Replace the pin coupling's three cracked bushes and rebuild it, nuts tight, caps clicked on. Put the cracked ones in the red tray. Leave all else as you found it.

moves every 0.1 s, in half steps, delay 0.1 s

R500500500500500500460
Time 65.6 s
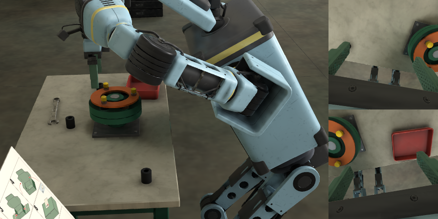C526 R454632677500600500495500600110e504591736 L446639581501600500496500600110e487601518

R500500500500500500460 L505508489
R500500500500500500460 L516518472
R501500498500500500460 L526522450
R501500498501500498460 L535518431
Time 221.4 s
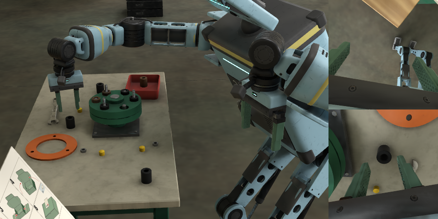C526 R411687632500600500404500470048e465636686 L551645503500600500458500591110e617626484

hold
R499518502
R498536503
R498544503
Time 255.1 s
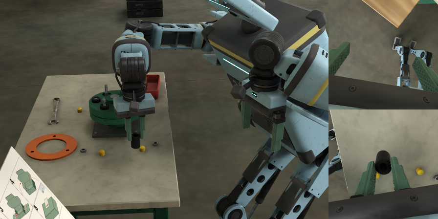C526 R471680571500600499404499471026e473627645 L551645503500600500458500591110e617626484

R462464593e476482591
R461466595e482484590
R464468595e487488589
R464466595e493488589
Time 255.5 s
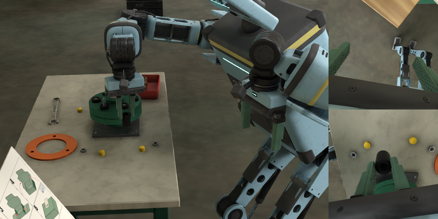C526 R463672591500600499404500471026e468623665 L551645503500600500458500591110e617626484

R464468595e498488588
R462468593
R464472595
R462472596
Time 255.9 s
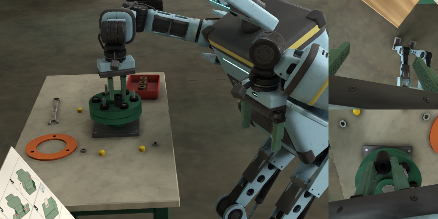C526 R456666611500600499404500471026e467621684 L551645503500600500458500591110e617626484

R462474596
R464476595501500498500e518498575
R464480590e519498566
R467486583e519500558
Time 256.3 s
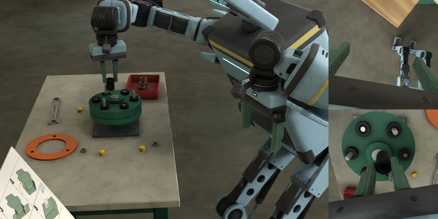C526 R448660632500600499404500471026e470622702 L551645503500600500458500591110e617626484

R472494569
R480506548
R490520527
R497516510
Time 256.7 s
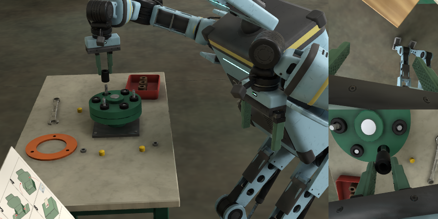C526 R443660645500600500404500471026e474623712 L551645503500600500458500591110e617626484

R499506502
hold
R500500500
R500502500
R500516500
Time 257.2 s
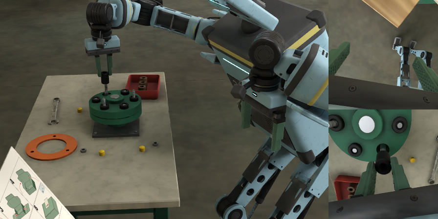C526 R443662646500600500404500471026e474624714 L551645503500600500458500591110e617626484

R502532501
R502542501
R500546500
R500548500
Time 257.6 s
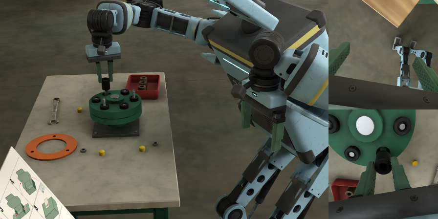C526 R443669646500600500404500471027e474626714 L551645503500600500458500591110e617626484

R500548500
R498542499
R500532500
R500518500499500502504
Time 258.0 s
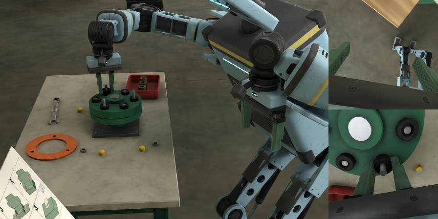C526 R443678646501600500404501471029e474631715 L551645503500600500458500591110e617626484

hold
hold
hold
hold
R498502499500500500511
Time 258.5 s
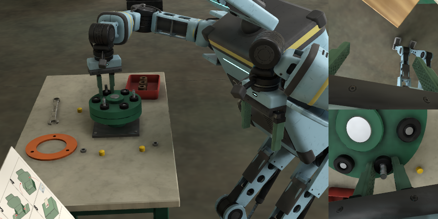C526 R443679646500600500404500471029e474631716 L551645503500600500458500591110e617626484

hold
hold
hold
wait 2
R500476500e501484498 Le500500500
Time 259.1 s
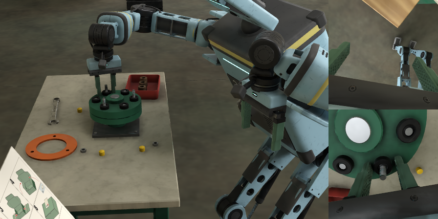C526 R443679646500600500404500471040e474632716 L551645503500600500458500591110e617626484

R498448499500498500500e500474493
R493430493500494500500e497468483
R482432480500488500507
R459460458500476500500
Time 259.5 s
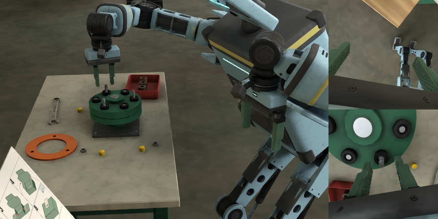C526 R442668645500600500405500468043e474627714 L551645503500600500458500591110e617626484

R439492438500466500500
R432518431501462498500
R432530431500462500500
R433538432499462502500e482510408
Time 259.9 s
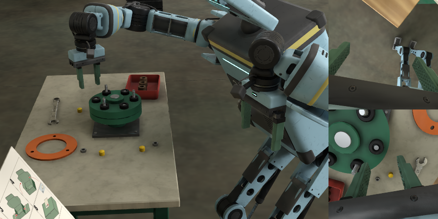C526 R429667632501600500416501446047e469625699 L551645502500600500458500591110e617626484

R434544435500462503500e489510406
R439554438500462503500
R443562442499462502500
R452564453499464502500
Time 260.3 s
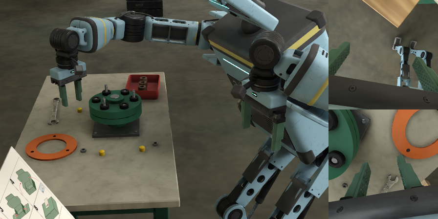C526 R416677619501600500434501424047e466628679 L551645502500600500458500591110e617626484

R466564465499470502500
R478558479499476502500
R487548491500482503500
R495528496502490501500
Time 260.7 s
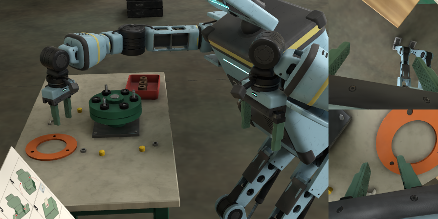C526 R409689612501600500452500412047e466636664 L551645503500600500458500591110e617626484

R498510499500496500500
hold
hold
R499522502
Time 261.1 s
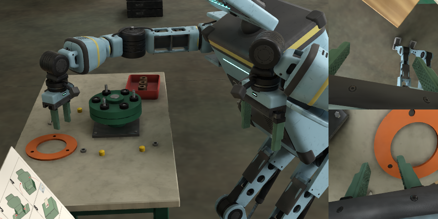C526 R409692612500600500454500411047e467638662 L551645503500600500458500591110e617626484

R499544502
R499554502
R500544500
R500536500
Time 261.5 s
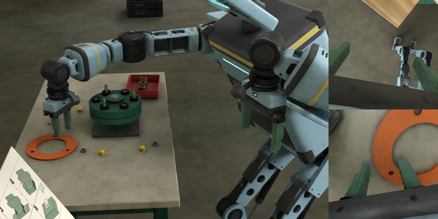C526 R409700612501600500454500411047e467642662 L551645503500600500458500591110e617626484

R500524500
R500514500
hold
hold
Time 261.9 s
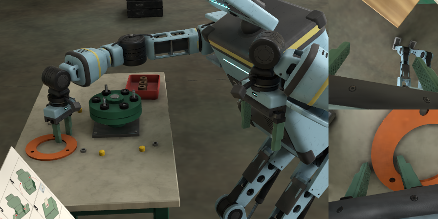C526 R409705612500600500454500411047e467645662 L551645503500600500458500591110e617626484

R500502500500500500460
R500500500500500500460
R500500500500500500462
hold
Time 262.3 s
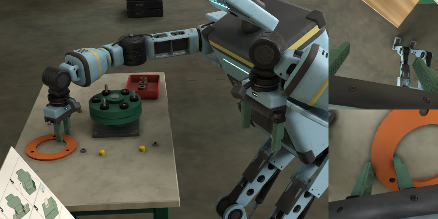C526 R409705612500600500454500411034e467645662 L551645503500600500458500591110e617626484

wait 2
R500480500500498500500e499482502
R502454501500496500500
R503424502499492502500
R510406507496486502500
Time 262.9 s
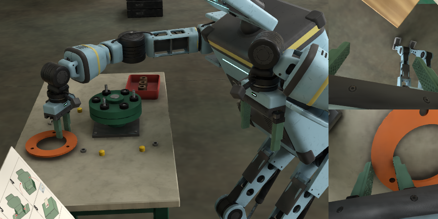C526 R409699612501600501456502410034e467642662 L551645502500600500458500591110e617626484

R520398517496482502500
R530400527497480500500
R543408539499480502500e499454580
R555418547497480500500e501458590
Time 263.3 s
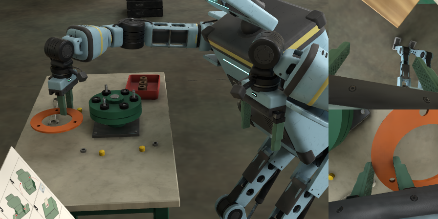C526 R414679617500600501469501405034e466632671 L551645503500600500458500591110e617626484

R565430557497480500500e505470595
R570440560497480500500e511478597
R576458565498482499500e517488599
R578466566497482498500e523490598
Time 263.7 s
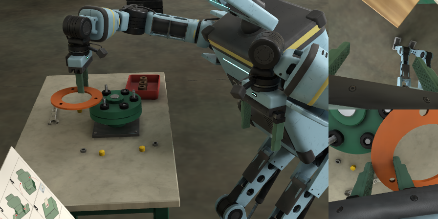C526 R428666629499600501484501401034e467626690 L551645503500600500458500591110e617626484

R578480569497480498500e527500596
R578488566497480500500e528506587
R570504560498484499500e528514577
R555512547497486498500e526514563
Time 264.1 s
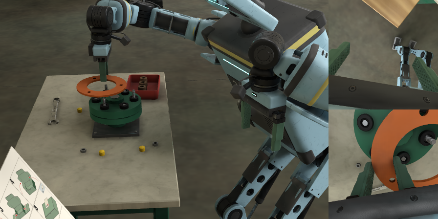C526 R445663643499600501499501400034e472625710 L551645503500600500458500591110e617626484

R534524527497490498500e518514543
R516526512
R508518503498498499500
R503504500
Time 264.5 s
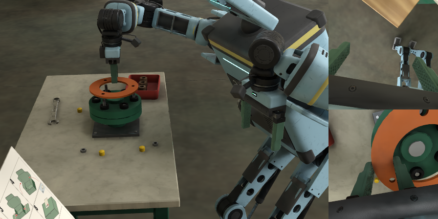C526 R451668649500600501505501400034e476628719 L551645503500600500458500591110e617626484

hold
hold
R501502498494500501500
R501506498493502500500
R500510500
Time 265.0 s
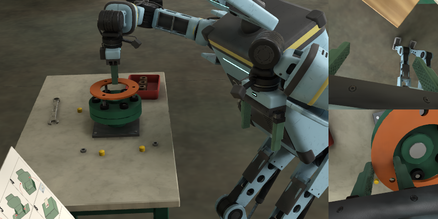C526 R451669649500600501505501400034e476628719 L551645503500600500458500591110e617626484

R500512500496500499500
hold
hold
hold
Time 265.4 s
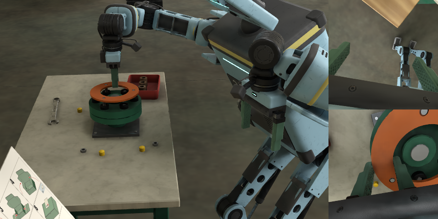C526 R451672649500600499505499400034e477630720 L551645503500600500458500591110e617626484

hold
hold
R501506498
R501518498
R500522500
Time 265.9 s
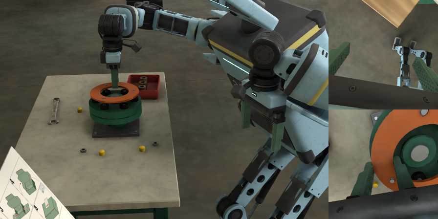C526 R451673649500600499505499400034e477630720 L551645503500600500458500591110e617626484

R500516500
R501508498
hold
hold
R501502498500500500513
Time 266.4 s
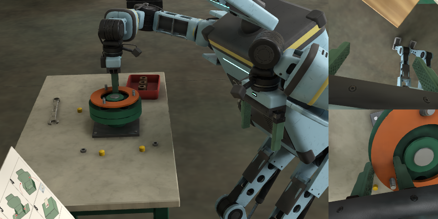C526 R451677649500600499505499400034e476632721 L551645503500600500458500591110e617626484

hold
hold
hold
hold
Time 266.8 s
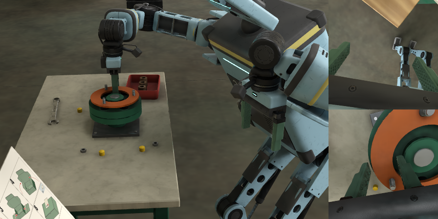C526 R451677649500600500505500400047e476632720 L551645503500600500458500591110e617626484

hold
R499474502
R494448505500498500486
R468446527500496500500
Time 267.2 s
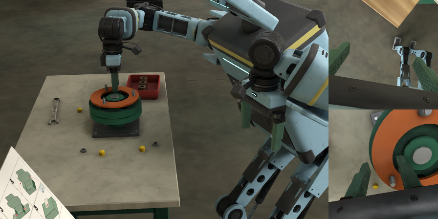C526 R451673649500600499505499400047e476631721 L551645503500600500458500591110e617626484

R444466551500494500500e511490515
R425496566500494500500e514498522
R422522570500492500500
R427546563500492500500
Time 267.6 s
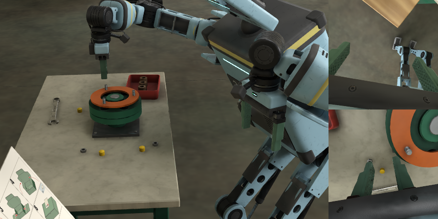C526 R439668660500600499509499400033e478629723 L551645503500600500458500591110e617626484

R436564555500492500500
R452576539500494500500
R468580527500494503500
R482570514500496503500
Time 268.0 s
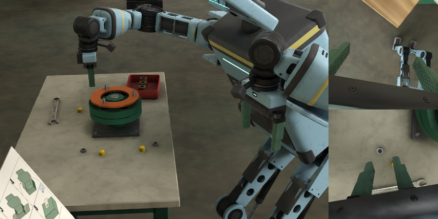C526 R426682670501600499514499401033e479634726 L551645503500600500458500591110e617626484

R493556507500496500500
R499530502
R501510498
R501500498e500492500
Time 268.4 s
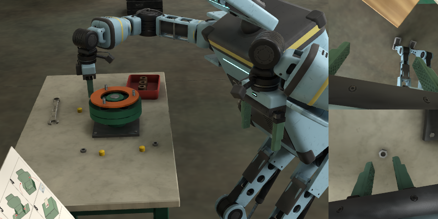C526 R425692672501600499517499401033e479639726 L551645503500600500458500591110e617626484

hold
hold
R500522500
R500542500502500501500
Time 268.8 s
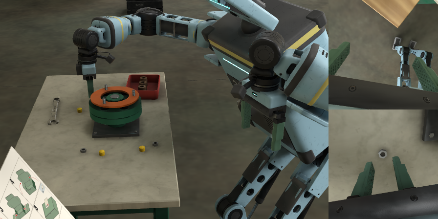C526 R425692672500600499517499401033e479638726 L551645503500600500458500591110e617626484

R500550500
R498544499
R500536500
R500524500
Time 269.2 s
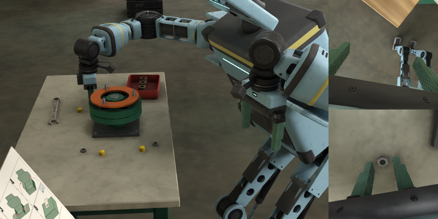C526 R425702672500600500517500401033e479641726 L551645503500600500458500591110e617626484

R500512500
hold
hold
R500500500500500500475
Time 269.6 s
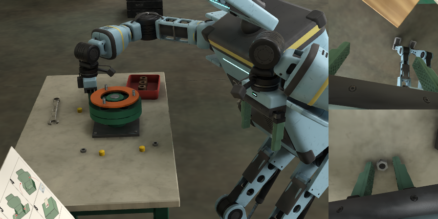C526 R425704672500600500517500401033e479642726 L551645503500600500458500591110e617626484

hold
hold
hold
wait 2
R500474500500496500500
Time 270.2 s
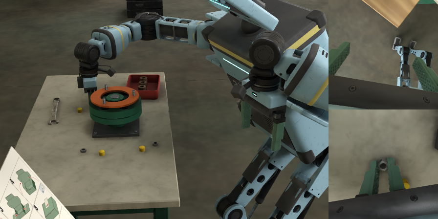C526 R425704672500600500517500401016e479642726 L551645503500600500458500591110e617626484

R501448498500488500500
R506426492500478500500
R513416485500468500500e498468496
R519410474500462500500
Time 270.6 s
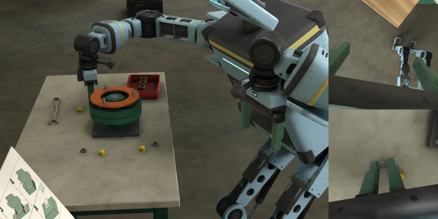C526 R425695671500600500525500403016e479639726 L551645503500600500458500591110e617626484

R526412464500462500500
R534420453501462498500
R539424447501460498500
R543436440500460500500
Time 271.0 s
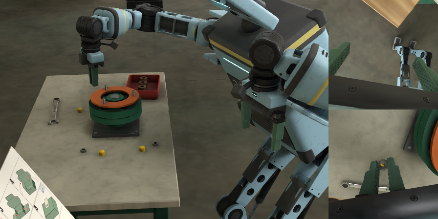C526 R431676664499600500551500414016e478633723 L551645503500600500458500591110e617626484

R546448437500464500500e488472469
R542470439500468500500
R535492449500474497500
R522512469498482499500
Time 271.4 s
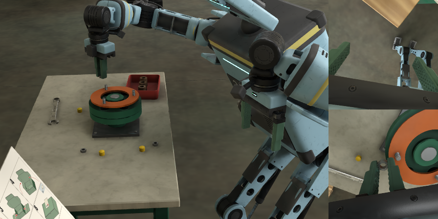C526 R440665650499600500573501431016e475628717 L551645503500600500458500591110e617626484

R509524487500490500500
R502520497500496500500
hold
hold
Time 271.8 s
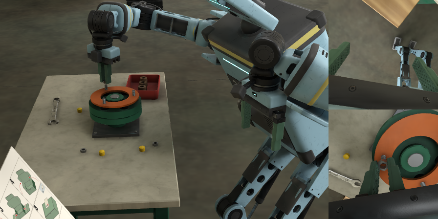C526 R443669646500600500579500438016e474629715 L551645503500600500458500591110e617626484

hold
R499504502
R499508502
R500512500
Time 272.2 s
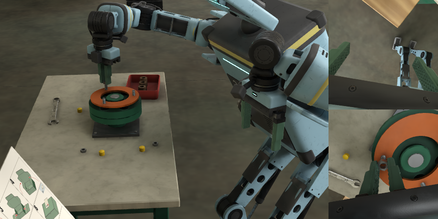C526 R443669646500600500579500438016e474629715 L551645503500600500458500591110e617626484

R500514500
R500512500
hold
hold
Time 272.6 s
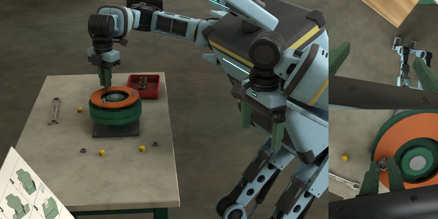C526 R443672646500600500579500438016e474630715 L551645503500600500458500591110e617626484

hold
R500506500
R500512500
R500512500
R500508500
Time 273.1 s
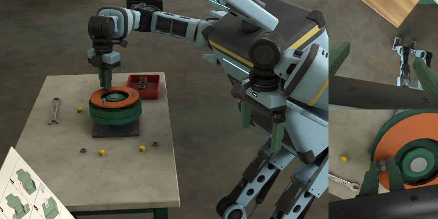C526 R443673646500600500579500438016e474631715 L551645503500600500458500591110e617626484

hold
R500506500500508500500
R500506500500546500500e500496503
R500506500500588500500
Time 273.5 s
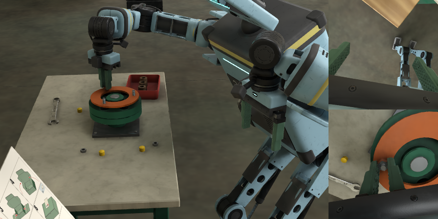C526 R443673646500600500575500434016e474631715 L551645503500600500458500591110e617626484

R500506500500610500500
R500506500500612500500e499496502
R500504500500614500500
R500504500500614500500
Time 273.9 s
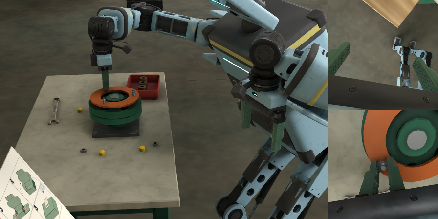C526 R443674646500600500506500400016e474630715 L551645503500600500458500591110e617626484

R500504500500614500500e502494501 Le500502500
R500504500500614500500
R500504500500614500500
R500504500500614500500e502496501
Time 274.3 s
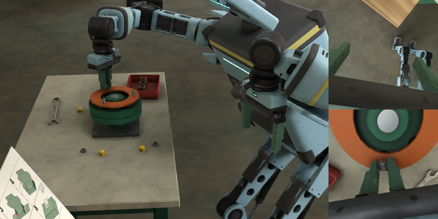C526 R443674646500600500430500429016e474629716 L551645503500600500458500591110e617626484

R500504500500614500500
R500504500500614500500
R500502500500614500500e501492498
R500502500500616500500
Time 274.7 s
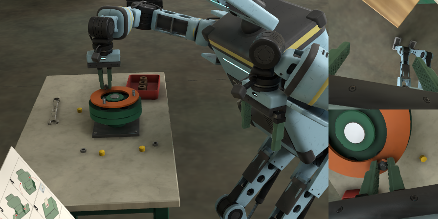C526 R443674646500600500400500504016e474629716 L551645503500600500458500591110e617626484

R500502500500616500500
R500502500502614501500e502492501
R500502500502612501500
R500502500500612500500
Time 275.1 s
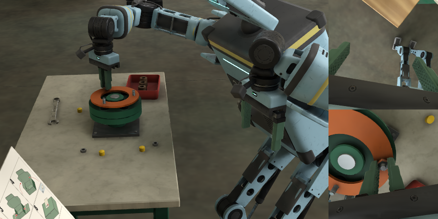C526 R443674646500600500437500578016e475627716 L551645503500600500458500591110e617626484

R500502500502612501500e502496501
R499502502502614501500
R499500502500614500500
R499500502502614501500e501490498
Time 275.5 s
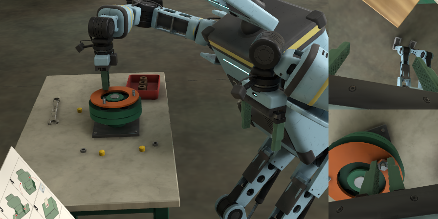C526 R443674646500600500516500599016e475626716 L551645502500600500458500591110e617626484

R499500502502612501500
R499500502500612503500
R499500502502612501500e503490502
R499500502500606500500
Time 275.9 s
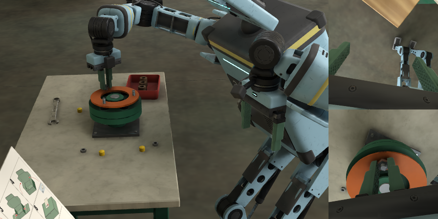C526 R443674646500600500584500555016e475625716 L551645502500600500458500591110e617626484

R499500502502566501500
R499500502502526501500
hold
hold
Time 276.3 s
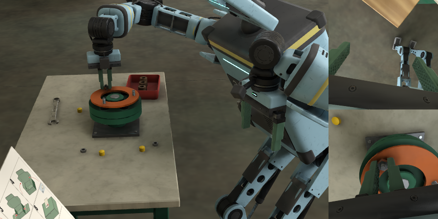C526 R443674646500600500599500517016e475624716 L551645503500600500458500591110e617626484

R499500502500500500510
R499500502500500500509
hold
hold
